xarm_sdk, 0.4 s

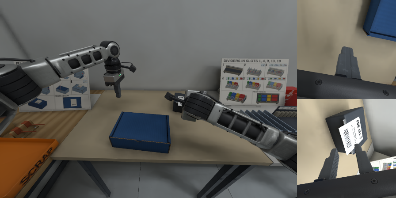R 512 -160 117, 80 -19 -57, 56 -14 82, 32. L 555 176 138, -1 0 -100, -100 9 1, 0. Base. Camera 129 4 401, 83 4 -55, 5 -100 0
right.set_servo_cartesian([512.4, -159.7, 117.0, 125.1, -0.2, 76.1])
right.set_gripper_position(247)
left.set_servo_cartesian([555.5, 176.4, 137.8, 179.6, 0.0, -95.0])
left.set_gripper_position(0)
base.move(0.0, 0.0, 0.0)

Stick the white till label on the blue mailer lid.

right.set_servo_cartesian([537.1, -170.1, 92.5, 124.9, 0.3, 78.2])
left.set_servo_cartesian([555.7, 176.6, 137.5, 179.9, 0.1, -94.9])
base.move(0.2, -0.1, 0.0)
